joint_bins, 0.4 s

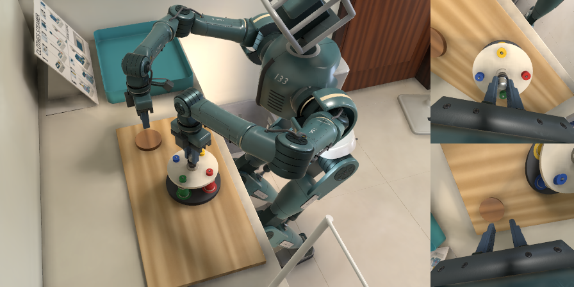R joints 108 10 -95 66 -73 95 -125, 528 -27 154, 1 0 -100, -2 100 0, 31. L joints 123 39 -110 106 -65 85 -88, 427 153 144, 1 0 -100, -50 87 0, 19. Torso joints 260. Base. Camera 602 914 1045, -21 -64 -74, -95 31 0

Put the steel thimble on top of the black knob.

128 128 128 128 128 128 128 73 128 128 128 128 128 128 128 140 128 128 128 128
